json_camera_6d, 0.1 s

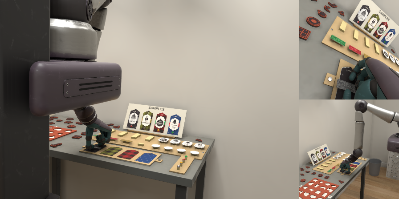R -205 189 1045, -6 99 15, 56 -9 82, 11, tips 18 28 107, 18 65 108, 7 44 71, -10 41 63, -21 40 57. Base. Camera 348, 6 -99 -15
{"arm": {"position": [-0.205, 0.189, 1.045], "rotation": [-0.827, -0.131, 0.546, 0.559, -0.094, 0.824], "gripper": 0.011, "thumb": [0.018, 0.028, 0.107], "index": [0.018, 0.065, 0.108], "middle": [0.007, 0.044, 0.071], "ring": [-0.010, 0.041, 0.063], "little": [-0.021, 0.040, 0.057]}, "base": [0.000, 0.000, 0.000]}

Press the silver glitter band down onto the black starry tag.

{"arm": {"position": [-0.204, 0.189, 1.045], "rotation": [-0.828, -0.130, 0.546, 0.559, -0.103, 0.823], "gripper": 0.012, "thumb": [0.018, 0.028, 0.107], "index": [0.018, 0.065, 0.108], "middle": [0.007, 0.044, 0.071], "ring": [-0.010, 0.041, 0.063], "little": [-0.021, 0.040, 0.057]}, "base": [0.000, 0.000, 0.000]}
